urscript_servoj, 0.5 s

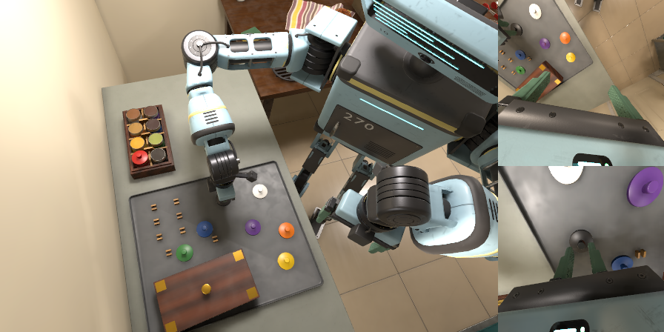R joints 112 57 -113 107 -93 72 -86, 449 -308 51, -1 0 -100, 68 73 0, 28. L joints 124 10 -76 76 -78 109 -110, 480 20 356, 0 -1 -100, 0 100 -1, 110. Torso joints 474. Base. Camera 739 -117 946, -42 -17 -89, -51 86 8
servoj([1.9551, 0.9876, -1.9657, 1.8758, -1.6203, 1.2498, -1.5093]) # right
rq_move(190) # right
servoj([2.1589, 0.1760, -1.3274, 1.3289, -1.3556, 1.9088, -1.9141]) # left
rq_move(0) # left
set_torso([0.474])
set_base([0.000, 0.000, 0.0000])

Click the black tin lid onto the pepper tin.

servoj([1.8944, 0.9703, -1.9780, 1.8447, -1.6623, 1.1966, -1.5064]) # right
rq_move(255) # right
servoj([2.1589, 0.1751, -1.3277, 1.3275, -1.3558, 1.9088, -1.9146]) # left
set_base([0.000, 0.000, 0.0001])
